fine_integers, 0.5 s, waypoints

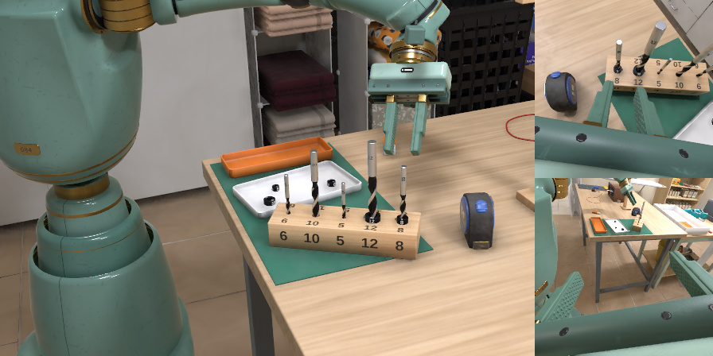R 436 -97 293, -20 94 -27, 88 30 38, 110. L 313 774 126, 69 0 -73, -8 -99 -8, 27. Camera 1251 901 548, -84 -30 -44, -30 95 -7
43635,-9719,29337,-9331,-17982,-11882,11000,31329,77428,12600,-28742,1651,-11475,2734

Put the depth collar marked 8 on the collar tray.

43635,-9708,29341,-9326,-17986,-11885,11000,34551,78494,8264,-28692,-1572,-11415,2734
